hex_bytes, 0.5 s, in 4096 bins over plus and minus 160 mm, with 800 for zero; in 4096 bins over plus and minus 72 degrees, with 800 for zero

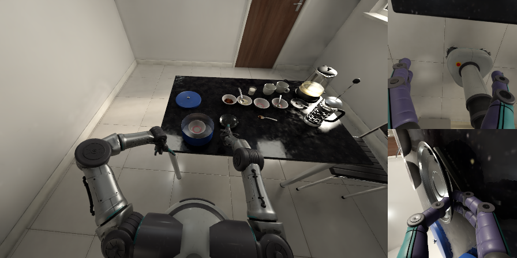R 217 670 510, 24 53 81, -15 84 -51, 0, tips 0 -6 96, 8 5 97, -8 5 97. L -153 628 306, 0 100 0, 100 0 -8, 83, tips 0 50 96, 8 -49 97, -8 -49 97. Camera 693, 0 80 60, 100 0 0

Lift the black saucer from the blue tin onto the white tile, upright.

7FF7E077D7FA8017FED7E80078980480087E7F8800875801800800800800800800000800800800800800800800800800
